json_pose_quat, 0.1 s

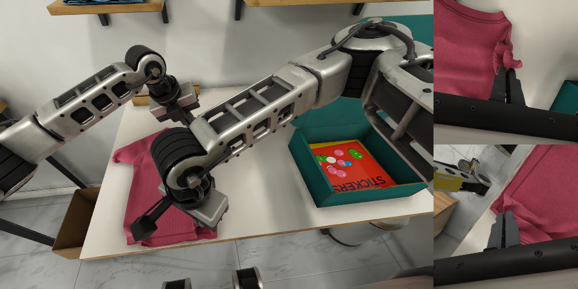R 249 5 852, -4 -5 -100, 64 76 -6, 2. L 509 8 877, 13 -34 -93, 1 -94 34, 4. Base. Head -8 50. Camera 116 -11 1249, 64 -9 -77, -14 -99 0
{"right": {"position": [0.249, 0.005, 0.852], "rotation": [0.010, -0.342, -0.939, 0.030], "gripper": 0.002}, "left": {"position": [0.509, 0.008, 0.877], "rotation": [0.172, 0.983, 0.015, 0.064], "gripper": 0.004}, "base": [0.000, 0.000, 0.000], "head": [-0.139, 0.874]}

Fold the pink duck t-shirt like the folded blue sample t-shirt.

{"right": {"position": [0.248, 0.012, 0.849], "rotation": [0.006, -0.334, -0.942, 0.029], "gripper": 0.000}, "left": {"position": [0.511, 0.024, 0.874], "rotation": [0.185, 0.980, 0.044, 0.053], "gripper": 0.006}}
